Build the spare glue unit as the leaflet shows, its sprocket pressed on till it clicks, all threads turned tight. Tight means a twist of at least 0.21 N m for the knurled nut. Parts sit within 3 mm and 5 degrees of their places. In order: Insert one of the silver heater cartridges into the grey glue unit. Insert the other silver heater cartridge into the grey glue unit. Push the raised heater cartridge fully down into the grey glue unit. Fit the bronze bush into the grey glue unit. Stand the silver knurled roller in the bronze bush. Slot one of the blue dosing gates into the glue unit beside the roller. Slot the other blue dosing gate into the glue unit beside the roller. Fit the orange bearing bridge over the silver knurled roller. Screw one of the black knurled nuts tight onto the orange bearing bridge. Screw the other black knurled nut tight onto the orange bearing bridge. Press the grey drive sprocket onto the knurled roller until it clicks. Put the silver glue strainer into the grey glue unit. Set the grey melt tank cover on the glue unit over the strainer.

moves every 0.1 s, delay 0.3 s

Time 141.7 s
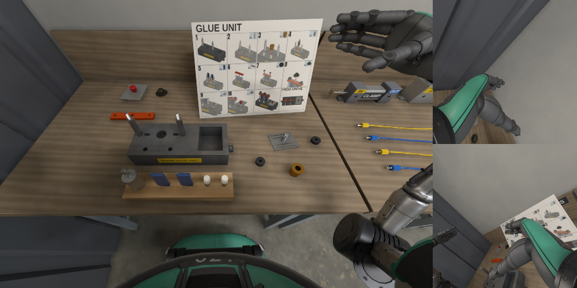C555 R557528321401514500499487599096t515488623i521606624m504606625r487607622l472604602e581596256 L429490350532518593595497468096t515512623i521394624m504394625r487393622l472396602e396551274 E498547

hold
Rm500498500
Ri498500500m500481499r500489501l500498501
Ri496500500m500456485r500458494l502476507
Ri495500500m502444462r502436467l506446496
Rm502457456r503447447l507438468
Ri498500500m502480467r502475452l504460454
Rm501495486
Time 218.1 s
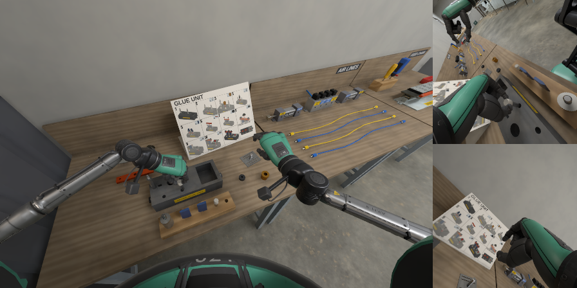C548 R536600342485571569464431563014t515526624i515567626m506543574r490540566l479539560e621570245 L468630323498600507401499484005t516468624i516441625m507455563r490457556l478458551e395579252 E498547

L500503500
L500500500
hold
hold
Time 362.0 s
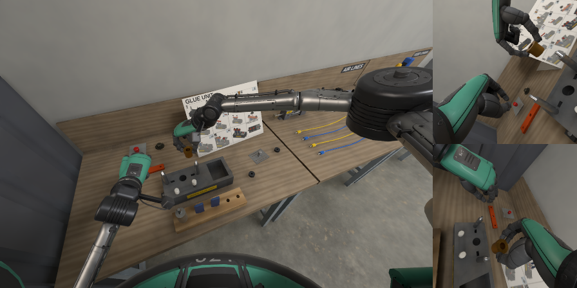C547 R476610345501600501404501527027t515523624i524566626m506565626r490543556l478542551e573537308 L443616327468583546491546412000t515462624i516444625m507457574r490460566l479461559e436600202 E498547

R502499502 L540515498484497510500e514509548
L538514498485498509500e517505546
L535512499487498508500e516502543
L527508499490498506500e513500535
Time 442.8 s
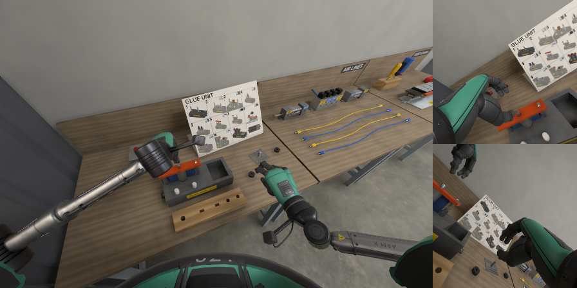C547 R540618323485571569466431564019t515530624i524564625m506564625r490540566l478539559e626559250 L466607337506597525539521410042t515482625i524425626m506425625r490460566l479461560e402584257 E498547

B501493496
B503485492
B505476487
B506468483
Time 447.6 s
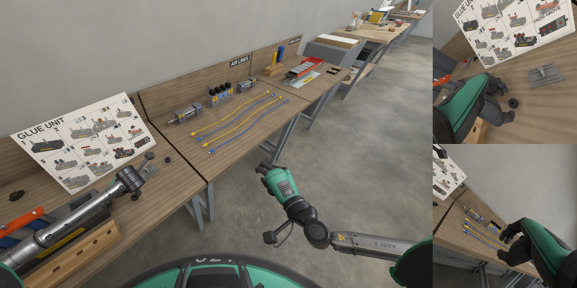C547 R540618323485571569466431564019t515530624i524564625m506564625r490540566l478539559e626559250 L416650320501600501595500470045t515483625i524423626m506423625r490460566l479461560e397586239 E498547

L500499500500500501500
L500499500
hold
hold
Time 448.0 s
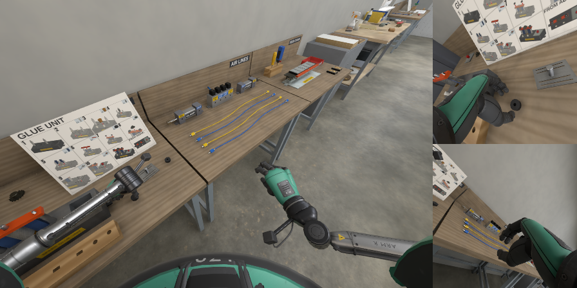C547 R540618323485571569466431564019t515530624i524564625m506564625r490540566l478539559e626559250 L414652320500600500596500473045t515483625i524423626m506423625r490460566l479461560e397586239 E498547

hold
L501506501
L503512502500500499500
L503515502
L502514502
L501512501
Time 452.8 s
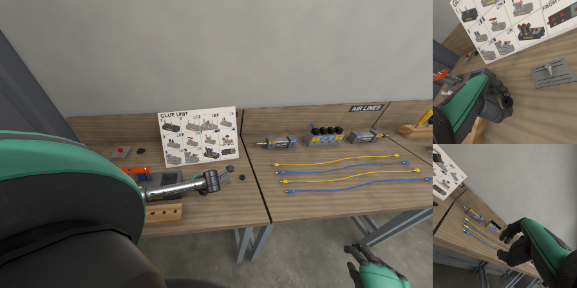C540 R587621282529571565510431571019t515530624i524564625m506564625r490540566l478539559e613561172 L483655354501600500563499422021t515473625i524437626m506436625r490457556l478459551e423589298 E534540

L469457502500493500500t502484496i498509497
L469457503500493501500
L468459503499493501500
L466463503499492501500
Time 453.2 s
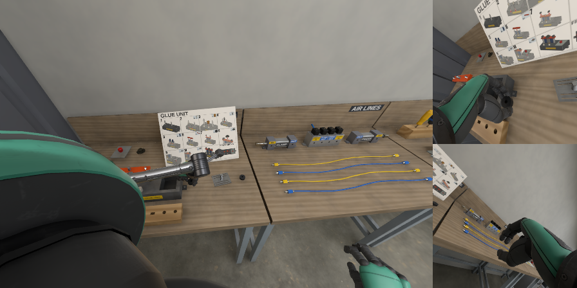C540 R587621282529571565510431571019t515530624i524564625m506564625r490540566l478539559e613561172 L472637355501600500570500428021t514473625i524438626m506435625r490457556l478459551e412579300 E534540

L464468503500492501500
L461476503500491500500
L457483503500490500500
L452491504500488501500
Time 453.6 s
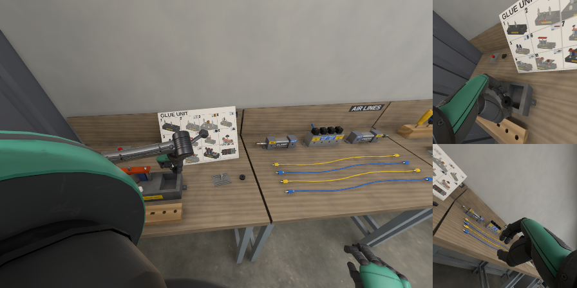C540 R587621282529571565510431571019t515530624i524564625m506564625r490540566l478539559e613561172 L456618356500600500578500438021t514473625i524438626m506435625r490457556l478459551e399559299 E534540

L448496504500487502500
L447501505500488501500
L447503505500488501500e495508475
L447505505500487501500e496505480
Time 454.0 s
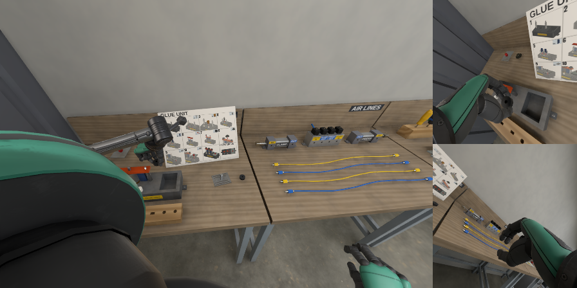C540 R587621282529571565510431571019t515530624i524564625m506564625r490540566l478539559e613561173 L439611357500600500586500448021t514473625i524438626m506435625r490457556l478459551e395562289 E534540

L448506504501487501500e498504484
L449508504501488501500e499504487
L451508504501489501500e499502491
L459509503500491501500
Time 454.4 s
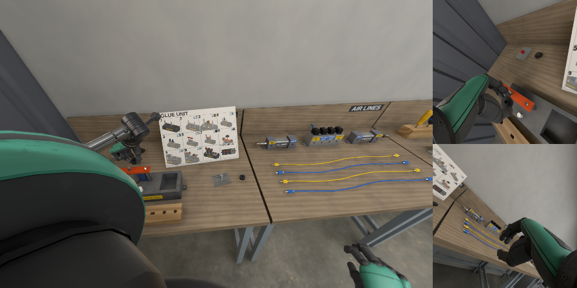C540 R587621282529571565510431571019t515530624i524564625m506564625r490540566l478539559e613561172 L416612358500600500594500465021t514473625i524438626m506435625r490457556l478459551e393567278 E534540

L470510503500493501500
L482511502500495501500
L491511501
L496512500
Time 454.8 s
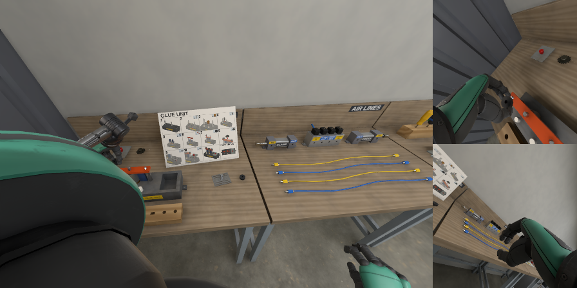C540 R587621282529571565510431571019t515530624i524564625m506564625r490540566l478539559e614561172 L394616360499600500598501482021t514473625i524438626m506435625r490457556l478459551e393568273 E534540

L499512500
L500508500501499500500
hold
L500500500500500500500
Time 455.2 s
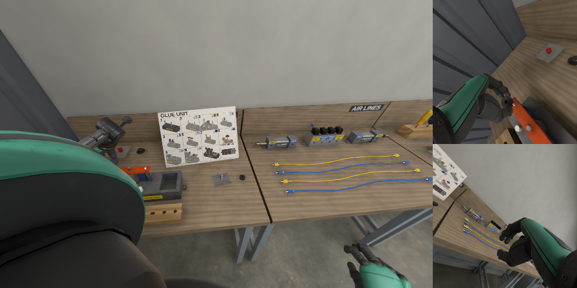C540 R587621282529571565510431571019t515530624i524564625m506564625r490540566l478539559e613561172 L390621360498600500599501485021t514473625i524438626m506435625r490457556l478459551e394569273 E534540

hold
hold
hold
hold
L500500500
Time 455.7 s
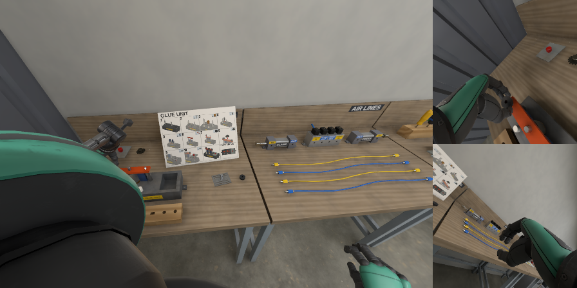C540 R587621282529571565510431571019t515530624i524564625m506564625r490540566l478539559e613561172 L390623360498600500599502485021t514473625i524438626m506435625r490457556l478459551e394569273 E534540

L500502500500500499500
L501503500
L500503499500500499500
L500503500
L500503500
L500503500
L500503500
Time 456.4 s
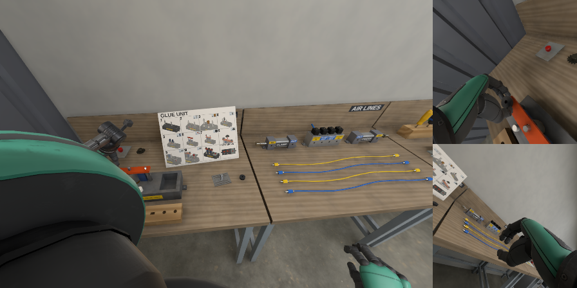C540 R587621282529571565510431571019t515530624i524564625m506564625r490540566l478539559e613561172 L390624360500600500599500485021t514473625i524438626m506435625r490457556l478459551e394570273 E534540

L500503500
hold
hold
Lt503481494i498511496m500507497
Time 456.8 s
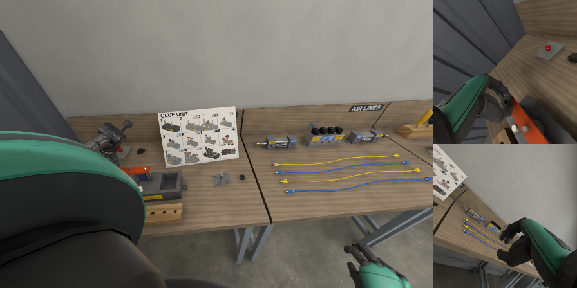C540 R587621283529571565510431571019t515530624i524564625m506564625r490540566l478539559e613561173 L390625360500600501599500485021t514473625i524438626m506436625r490457556l478459551e394570273 E534540

L500503500499504500500m500508497
L500503500499523499500t503480494
L500503500499543499500e501510459
L500503499500552500500e509520452
L499503498500554500500e510517458
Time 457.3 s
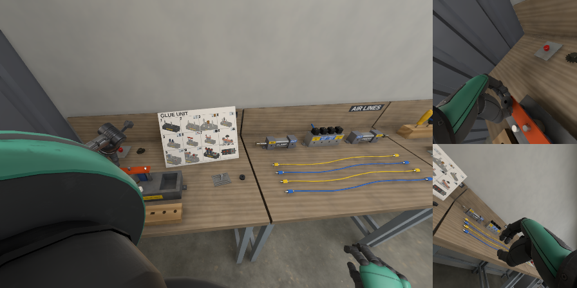C540 R587621282529571565510431571019t515530624i524564625m506564625r490540566l478539559e613561173 L390625360500600500598500479020t515472624i524438626m506436624r490457556l478459551e394570273 E534540

L499504498500554500500
L500505499500553500500
L500504499499550500500
L499504500499546499500
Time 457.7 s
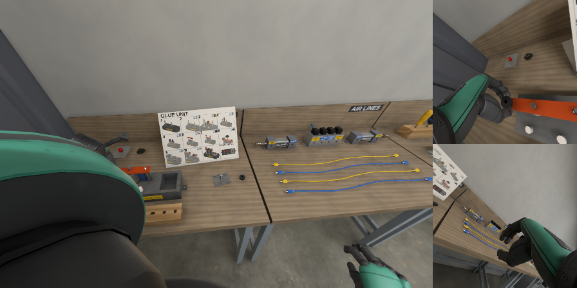C540 R587621283529571565510431571019t515530624i524564625m506564625r490540566l478539559e613561173 L391625360500600500556499417020t515472624i524438626m506436624r490457556l478459551e396575257 E534540

L499504500500538499500e497495509
L500503500501522499500e504509504
L501503499500513499500
L500503499500525500500t501480494i499511497m500506498e506514512
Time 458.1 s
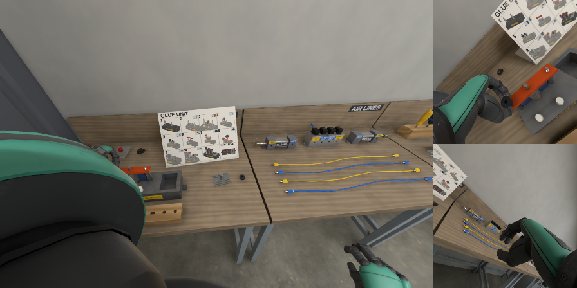C540 R587621283529571565510431571019t515530624i524564625m506564625r490540566l478539559e613561173 L390625360499600499489499401020t516473624i524438625m506437624r490457556l478459551e391564254 E534540

L499503499500541500500e511524526
L499503500499550499500
L500503501499552499500
L500500501500536499500
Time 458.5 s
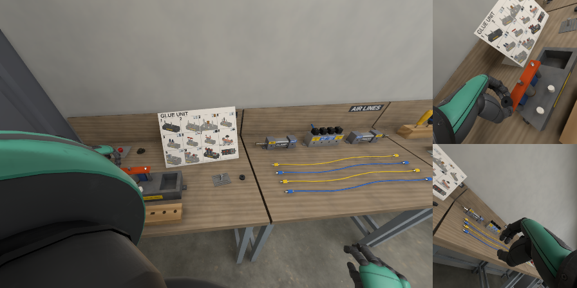C540 R587621283529571565510431571019t515530624i524564625m506564625r490540566l478539559e613562173 L391625360499600500448500415020t515473624i524438626m506436624r490457556l478459551e394571260 E534540

L500498500
L500498499
hold
hold
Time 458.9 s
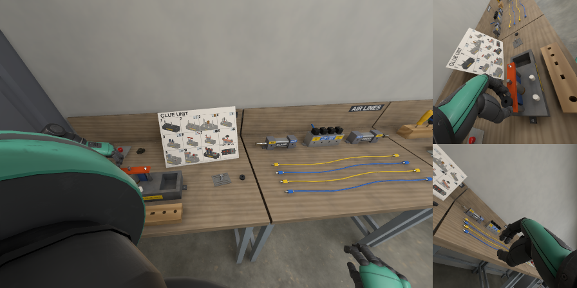C540 R587621282529571565510431571019t515530624i524564625m506564625r490540566l478539559e613561172 L391625359500600500413500451020t515472624i525438626m506436625r490457556l478459551e394569272 E534540

hold
L499496501
L498493502500497500500t502482495i498510497
L499495501499478501500
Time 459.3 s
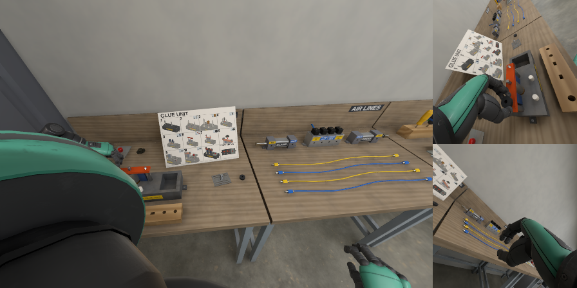C540 R587621283529571565510431571019t515530624i524564625m506564625r490540566l478539559e613561173 L391624360500600500413500451020t514472624i525438626m506436625r490457556l478459551e394569273 E534540

L500499500499456501500t502483495m500506498
L500499499501446500500i498509497
L500498499502445500500t502484496e515524462
L500499500501445501500e525535474
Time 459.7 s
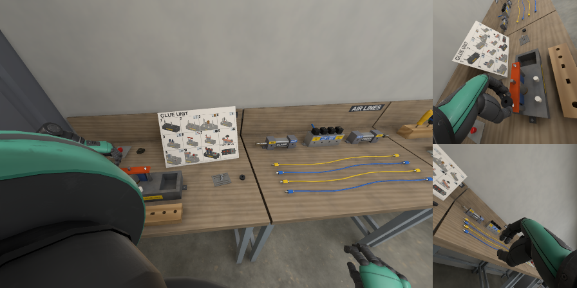C540 R587621282529571564510431571019t515530624i524564625m506564625r490540566l478539559e613561172 L390623360500600499426499432020t514472624i525438626m506436625r490457556l478459551e394570269 E534540

L500499502501444501500
L500499502501444501500e523527497
L500499501501444501500
L500499500500444500500
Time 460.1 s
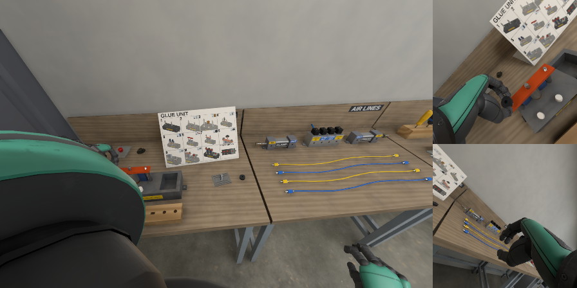C540 R587621283529571565510431571019t515530624i524564625m506564625r490540566l478539559e613561173 L390623360500600499499499400021t514473624i525438626m506435625r490457556l478459551e400580255 E534540

L499499500500444500500
L499500500500444501500
L500499501500448501500e518509543
L501499501499467501500
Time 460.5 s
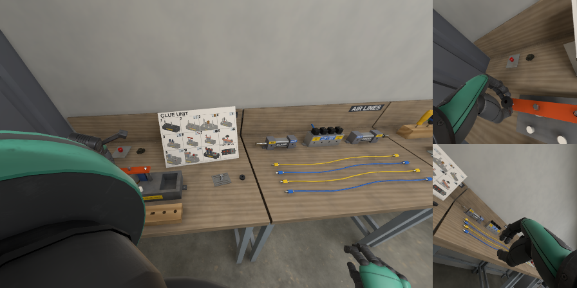C540 R587621282529571565510431571019t515530624i524564625m506564625r490540566l478539559e613561173 L390622360501600500573499432021t514473624i525438626m506435625r490457556l478459551e410591257 E534540

hold
hold
hold
hold
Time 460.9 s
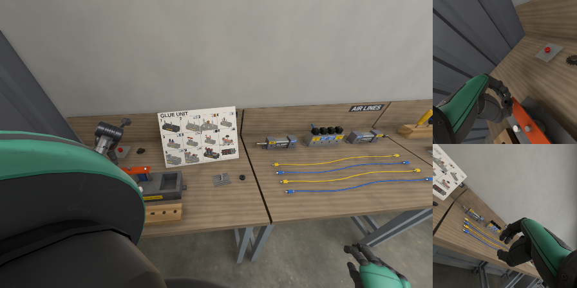C540 R587621282529571564510431571019t515530624i524564625m506564625r490540566l478539559e613561172 L390623360500600501599500485021t514473624i525438626m506435625r490457556l478459551e417596272 E534540

hold
hold
hold
Lt503484496
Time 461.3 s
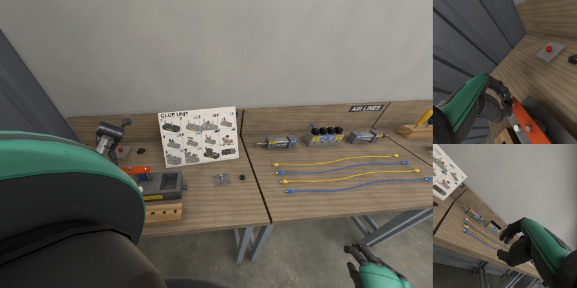C540 R587621283529571565510431571019t515530624i524564625m506564625r490540566l478539559e613561173 L390623360500600500599500485021t514473624i525438626m506435625r490457556l478459551e417596273 E534540

L500501500
L500503500500499500500
L500505500
L500505500
L500503500
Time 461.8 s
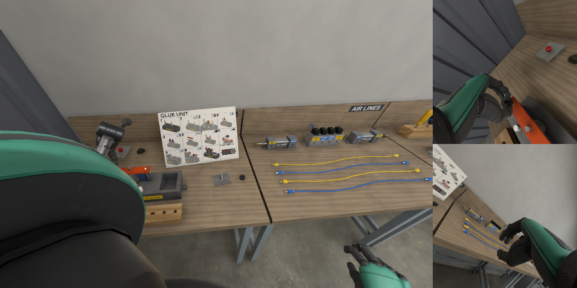C540 R587621282529571565510431571019t515530624i524564625m506564625r490540566l478539559e613561173 L390623360500600500599500485021t515473624i525438626m506435625r490457556l478459551e417596273 E534540

L500502500
L500503500
L500503500
L500503500
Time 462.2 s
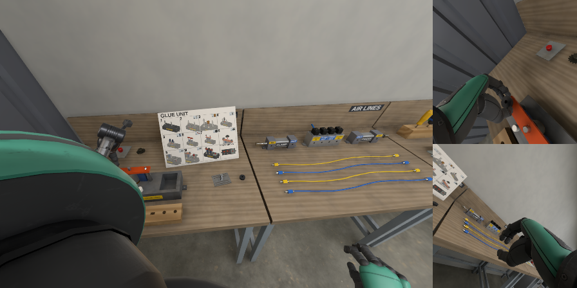C540 R587621282529571565510431571019t515530624i524564625m506564625r490540566l478539559e613561172 L390625360500600500599500486021t515473624i525438626m506435625r490457556l478459551e417596273 E534540

L500503500
hold
hold
L500501501t503482494i497511496m500508497
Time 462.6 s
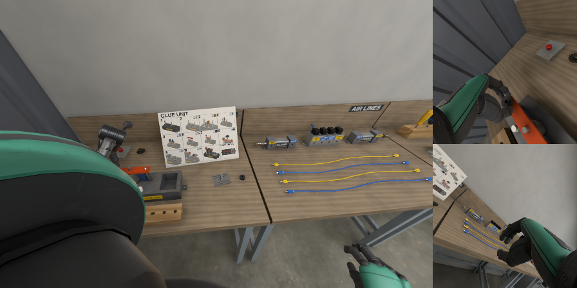C540 R587621282529571565510431571019t515530624i524564625m506564625r490540566l478539559e613561172 L390626360500600500599500486021t515472624i525438626m506435625r490457556l478459551e418596273 E534540

L500502502t503481494i497512496
L499502501
L498501500
L499501499
L499501498
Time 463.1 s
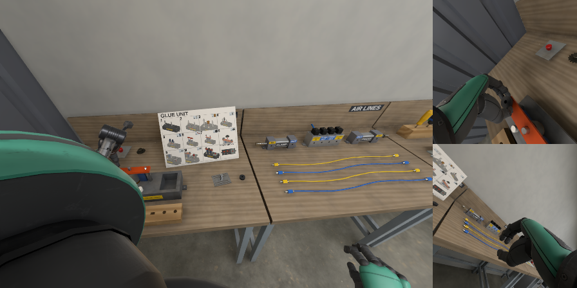C540 R587621283529571565510431571019t515530624i524564625m506564625r490540566l478539559e613562173 L390626361500600500599500486020t515473624i524438626m506436625r490457556l478459551e418596273 E534540

L500501497
L501501497
L502501498
L503501499
L502501500
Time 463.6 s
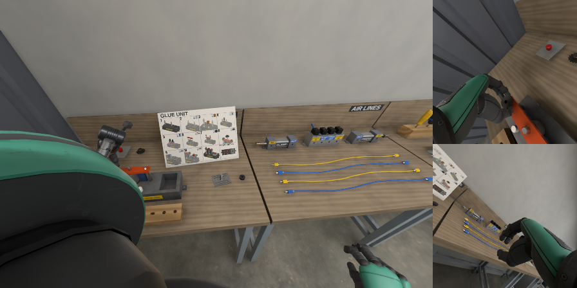C540 R587621282529571565510431571019t515530624i524564625m506564625r490540566l478539559e613561172 L390626360500600500599500485021t515473624i524438626m506436625r490457556l478459551e418596272 E534540

L502501501
L501501500
L500501500500504499500
L500502500500523499500
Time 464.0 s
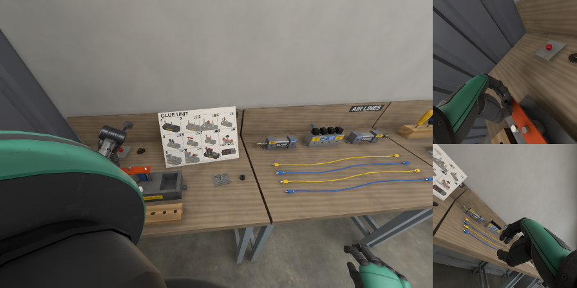C540 R587621282529571565510431571019t515530624i524564625m506564625r490540566l478539559e614561172 L391626360500600500599500486020t516472624i524437626m506435625r490457556l478459551e418596273 E534540

L500502500499544500500e480490462
L500502499499554500500
L501502499500556500500t501481494
L501503500500556499500
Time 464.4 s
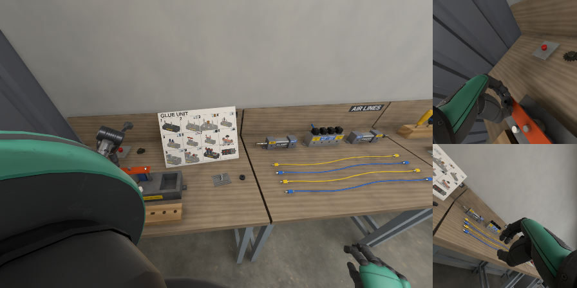C540 R587621282529571565510431571019t515530624i524564625m506564625r490540566l478539559e613561172 L390626360500600500596500472020t515472624i524438626m506436625r490457556l478459551e416596269 E534540

L501503500500552499500
L502502499500533500500e482480491
L502502499500516500500
L503503499499525499500
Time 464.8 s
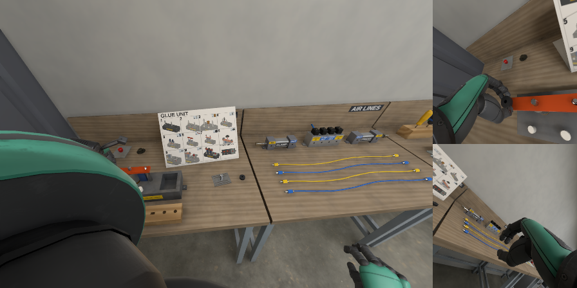C540 R587621283529571565510431571019t515530624i524564625m506564625r490540566l478539559e614562173 L390626360500600499546499411020t515472624i524438626m506436625r490457556l478459551e407588255 E534540

L503503499499542499500
L502503499499551499500
L501503499499554499500
L502503500500555499500
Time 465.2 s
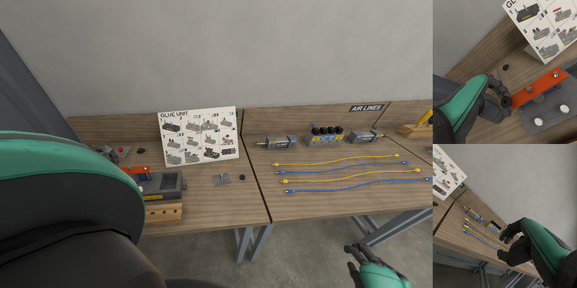C540 R587620282529571565510431571019t515530624i524564625m506564625r490540566l478539559e613561172 L391626360500600500505500400020t513472624i523438626m506435625r490457556l478459551e400580253 E534540

L502502500500554499500i499510497
L501499500500537499500
L501497500500516499500
L502496500500504500500
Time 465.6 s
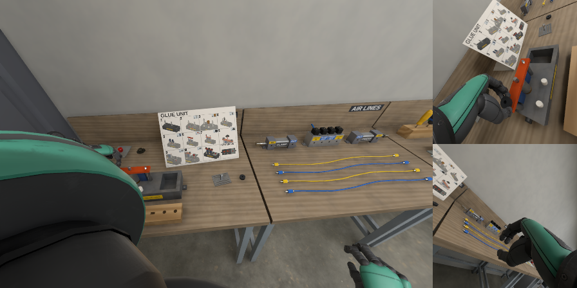C540 R587620283529571565510431571019t515530624i524564625m506564625r490540566l478539559e614561173 L391626360500600500427500432020t513473624i523440625m506437624r490457556l478459551e395572270 E534540

hold
hold
Lt504479494i498509497
Lt503482495i498508498m500505498
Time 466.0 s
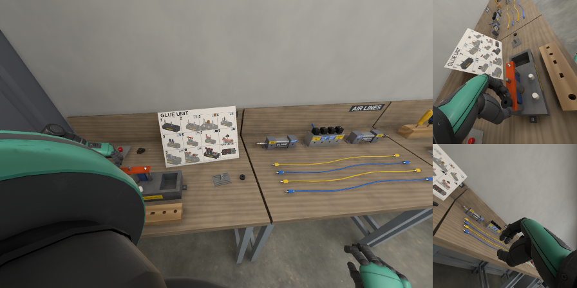C540 R587620282529571565510431571019t515530624i524564625m506564625r490540566l478539559e614561172 L391625359500600500413500451020t514474624i524439625m506437624r490457556l478459551e395571273 E534540

L502500500t501492498i499503499m500502499
L501504500500499500500t500501500i501500500m500499500
L501505499500482500500t500501500i500499500
L500504499499460500500t500501500i500498500m500498500
L499502500500447500500t500501500i500497500m500497500
L499500500501445501500t500504500i500494500m500496500e511517460
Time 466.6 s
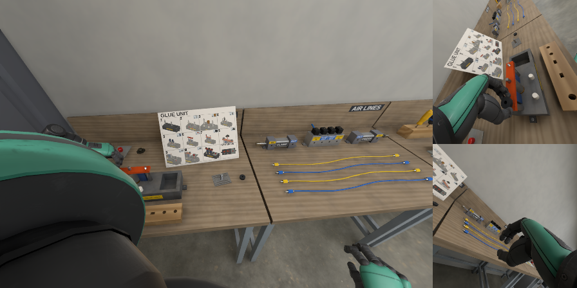C540 R587620282529571565510431571019t515530624i524564625m506564625r490540566l478539559e614561173 L391626360500600500413500450022t514475624i524439626m506436624r490457556l478459551e395571273 E534540

L499499500501445501500t501504500i500489500m500495500r500501502l500501504e517521470
L500499501501446500500t501501500i499490499m500495500r500502506l500501503
L500500502501446500500i500496500r500502504l501502506
L500499501501445501500m500500501r500503504l501501504
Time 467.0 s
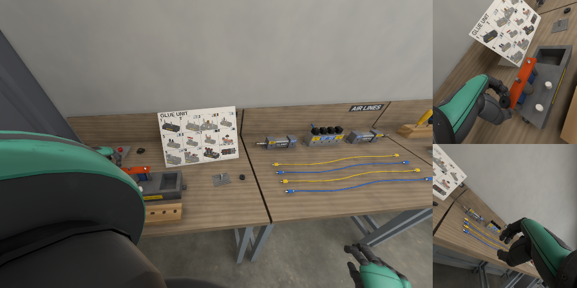C540 R587620283529571565510431571019t515530624i524564625m506564625r490540566l478539559e613561173 L390627359500600499465499406028t514477624i524436626m506432625r490457556l478459551e398577257 E534540

L500499501500444501500r500502504l500500503
L500499501500444500500t500498500i500501500m500501500r500500505l500500503
L500499501500444500500t500495500i500506500m500505500
L500499500499446501500m500506500
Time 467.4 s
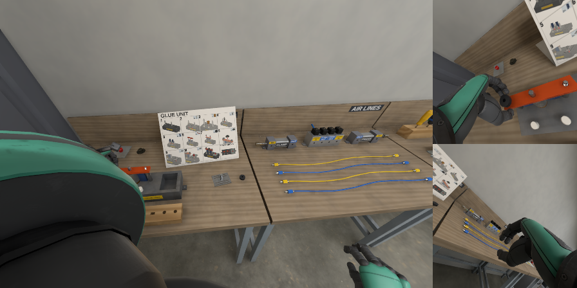C540 R587621282529571565510431571019t515530624i524564625m506564625r490540566l478539559e613562173 L390627359501600500553500415035t515478624i524428626m506428625r490460561l479461557e409590255 E534540

L500499500499477501500t500496500i500506500m500505500
L500500500499521501500i499502500m500501500
L500501499498548500500t501491498i499505499m500504498r500500498l501500498e477485464
L500500498499555500500t501483495i499508497m500507497r500500497
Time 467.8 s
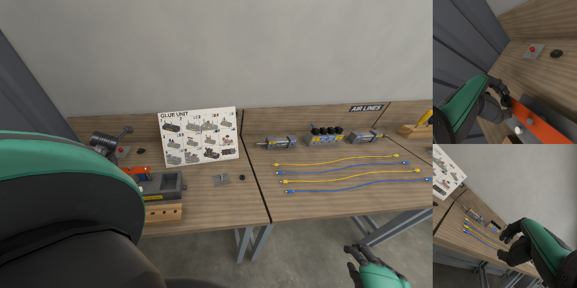C540 R587621282529571565510431571019t515530624i524564625m506564625r490540566l478539559e613562173 L390627360501600501595500470027t515474624i524433626m506432626r490460566l478461560e418597268 E534540

L501500499499557500500t501480493i499510496m500509496l501500497
L501500500499557499500t501480493i498512496m500510496r500500497
L501500500500556499500t500481494r500500497l500500498
L501500500500554499500l500500498
